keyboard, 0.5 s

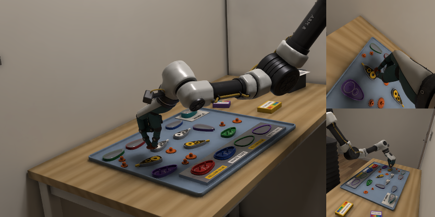R -70 479 1162, 0 100 0, -76 0 65, 0, tips 15 37 124, 16 58 125, 7 44 67, -10 41 60, -21 41 54. Base. Camera 546, -2 31 95, 100 8 0

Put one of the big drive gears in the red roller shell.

> d78 f1 s62
